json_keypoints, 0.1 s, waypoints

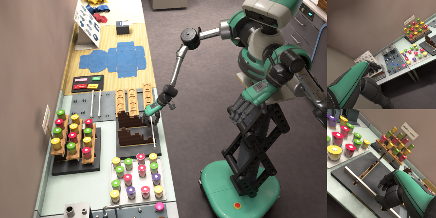R 562 -97 81, 4 0 -100, 100 2 4, 18, tips 15 30 124, 22 63 126, 4 63 125, -12 64 122, -28 65 109. L 344 488 575, 0 0 -100, -100 0 0, 96, tips 15 12 123, 21 -106 124, 4 -106 125, -13 -107 122, -28 -104 102. Base. Camera 828 1242 1297, -19 -75 -63, -97 26 -2
{"right": {"points": [557.2, -97.4, 200.6, 542.7, -97.5, 80.0, 580.5, -96.8, 81.4], "thumb": [15.4, 30.3, 124.1], "index": [21.6, 63.0, 125.6], "middle": [3.6, 63.2, 125.2], "ring": [-12.3, 63.5, 121.9], "little": [-28.0, 65.1, 108.9]}, "left": {"points": [344.0, 488.3, 695.2, 286.2, 488.4, 575.1, 402.2, 488.4, 575.3], "thumb": [15.0, 12.0, 123.1], "index": [21.1, -105.7, 124.2], "middle": [4.0, -106.2, 125.3], "ring": [-12.6, -106.9, 121.5], "little": [-28.2, -104.4, 102.2]}, "base": [0.0, 0.0, 0.000]}

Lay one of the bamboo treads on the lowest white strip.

{"right": {"points": [548.5, -170.3, 221.7, 511.1, -171.4, 100.3, 594.5, -168.9, 103.2], "thumb": [15.4, 4.9, 124.2], "index": [20.9, 88.4, 125.6], "middle": [3.5, 87.8, 125.3], "ring": [-12.3, 85.7, 121.9], "little": [-27.5, 90.5, 108.5]}, "left": {"points": [343.7, 487.9, 694.8, 285.7, 487.9, 574.8, 401.7, 487.8, 574.8]}, "base": [0.1, 0.0, 0.000]}
